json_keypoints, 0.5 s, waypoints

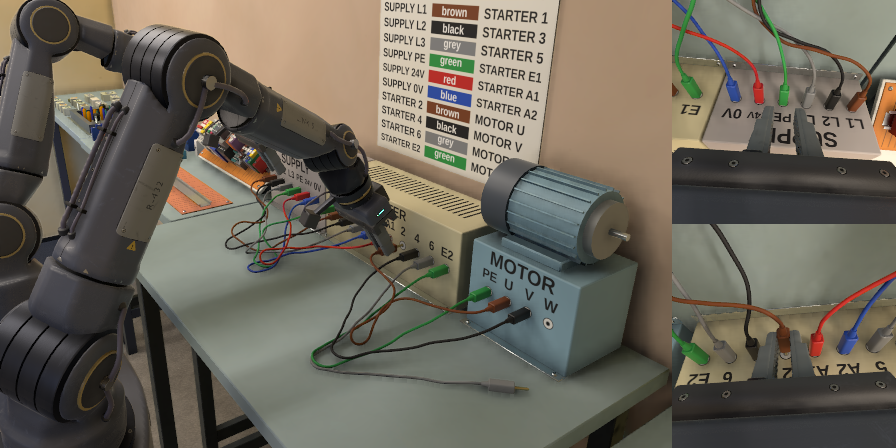R 613 -83 80, 50 -1 -87, 1 100 0, 12. L 599 274 134, 51 -1 -86, 0 100 -1, 21. Base. Camera 5 -831 526, 52 76 -39, 83 -56 0
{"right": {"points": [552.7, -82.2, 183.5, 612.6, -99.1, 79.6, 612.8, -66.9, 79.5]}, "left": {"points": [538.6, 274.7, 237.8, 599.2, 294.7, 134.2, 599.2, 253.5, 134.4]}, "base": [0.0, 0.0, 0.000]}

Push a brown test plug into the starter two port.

{"right": {"points": [579.7, -83.0, 182.8, 639.9, -93.2, 78.9, 639.9, -73.0, 78.9]}, "left": {"points": [537.7, 275.3, 238.6, 598.4, 294.7, 134.9, 597.8, 253.4, 135.0]}, "base": [-0.7, 0.0, 0.000]}
